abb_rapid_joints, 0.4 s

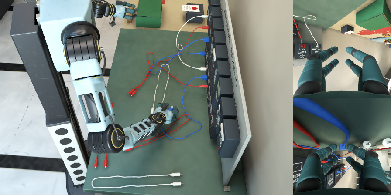R joints 2 46 -53 90 -43 8 -19, 401 -126 28, 54 66 -53, -77 63 0, 22, tips 18 -19 131, 19 20 131, -19 19 131, -19 -19 131. L joints -66 32 20 136 -43 -29 -4, 347 421 227, 87 32 -38, -34 94 0, 18, tips 19 17 131, 19 -17 131, -19 -17 131, -19 17 131. Torso joints 901. Base. Camera 109 -920 1112, 14 63 -76, 97 -23 0
T_ROB_R: MoveAbsJ [1.6,45.8,-52.8,89.5,-42.6,7.9,-19.1], vmax, fine, tool0;
T_ROB_R: g_MoveTo 22.5;
T_ROB_R: Set_thumb [18.5,-19.0,130.8];
T_ROB_R: Set_index [18.6,19.7,131.0];
T_ROB_R: Set_middle [-18.6,18.5,131.1];
T_ROB_R: Set_ring [-18.6,-18.6,131.1];
T_ROB_L: MoveAbsJ [-65.7,32.0,19.9,136.0,-42.5,-29.5,-4.0], vmax, fine, tool0;
T_ROB_L: g_MoveTo 17.7;
T_ROB_L: Set_thumb [18.6,16.8,131.1];
T_ROB_L: Set_index [18.6,-17.1,130.9];
T_ROB_L: Set_middle [-18.6,-16.7,131.1];
T_ROB_L: Set_ring [-18.6,16.8,131.3];
Set_torso [901.4];
Set_base [0.0,0.0,0.0];

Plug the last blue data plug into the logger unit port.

T_ROB_R: MoveAbsJ [0.9,45.9,-52.1,89.6,-42.6,8.1,-19.5], vmax, fine, tool0;
T_ROB_R: g_MoveTo 21.9;
T_ROB_R: Set_thumb [18.5,-19.1,130.8];
T_ROB_R: Set_index [18.6,19.6,131.0];
T_ROB_R: Set_middle [-18.6,19.0,130.8];
T_ROB_R: Set_ring [-18.6,-19.3,131.0];
T_ROB_L: MoveAbsJ [-65.7,32.1,19.9,136.0,-42.5,-29.6,-4.0], vmax, fine, tool0;
T_ROB_L: Set_thumb [18.5,17.4,131.2];
T_ROB_L: Set_index [18.6,-17.2,130.8];
T_ROB_L: Set_middle [-18.6,-16.8,131.1];
T_ROB_L: Set_ring [-18.6,16.9,131.2];
